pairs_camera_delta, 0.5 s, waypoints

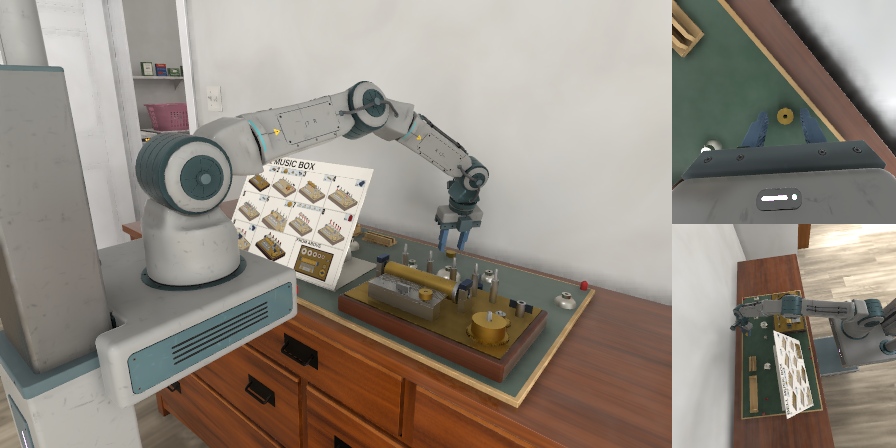R 319 60 1159, -5 83 56, 98 -6 18, 46. Base. Camera 462, 0 -95 -31

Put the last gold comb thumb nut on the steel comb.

position x=+2 y=+14 z=+5 rotation rx=-0.2 ry=+0.5 rz=-0.3 | base forward=+0 left=+0 turn_left=+0.0
